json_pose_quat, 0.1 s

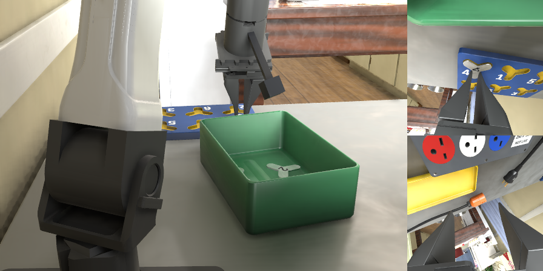R 322 -349 114, 50 43 -75, -30 90 31, 75. L 427 161 28, 37 5 -93, -7 100 2, 11. Camera -246 215 267, 93 0 -38, 0 -100 -1
{"right": {"position": [0.322, -0.349, 0.114], "rotation": [0.291, -0.100, 0.931, 0.197], "gripper": 0.075}, "left": {"position": [0.427, 0.161, 0.028], "rotation": [0.188, -0.030, 0.981, 0.018], "gripper": 0.011}}

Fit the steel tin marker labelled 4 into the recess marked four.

{"left": {"position": [0.427, 0.161, 0.026], "rotation": [0.186, -0.030, 0.982, 0.020], "gripper": 0.001}}
